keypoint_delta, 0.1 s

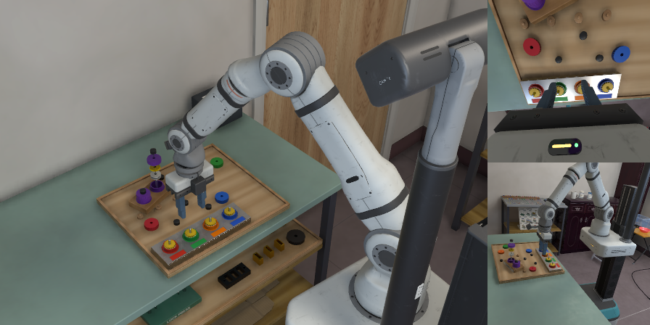R -124 1076 1158, 0 100 0, 77 0 64, 49. Base. Camera 1161, 0 63 78, 100 0 0

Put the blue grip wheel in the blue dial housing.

R526500543500501500500500500
